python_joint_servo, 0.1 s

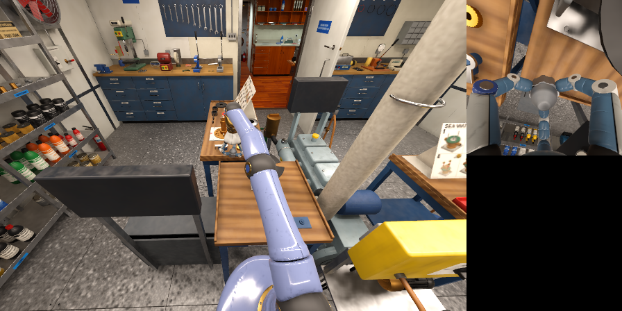R joints -8 64 18 25 -16 91 -155, 689 134 117, 1 1 -100, -99 17 0, 39, tips 0 -28 132, 24 13 131, -24 13 131. Torso joints 530. Base. Camera 25 149 683, 75 -2 -66, -3 -100 0
arm.servo_j([-0.141, 1.124, 0.308, 0.436, -0.271, 1.592, -2.706])
arm.gripper.move(0.039)
arm.move_thumb(0.000, -0.028, 0.132)
arm.move_index(0.024, 0.013, 0.131)
arm.move_middle(-0.024, 0.013, 0.131)
torso.move(0.530)
base.move(0.000, 0.000, 0.000)

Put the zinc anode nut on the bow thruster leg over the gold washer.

arm.servo_j([-0.123, 1.078, 0.310, 0.416, -0.265, 1.666, -2.715])
arm.gripper.move(0.025)
arm.move_thumb(0.000, -0.017, 0.126)
arm.move_index(0.010, 0.005, 0.123)
arm.move_middle(-0.009, 0.005, 0.122)
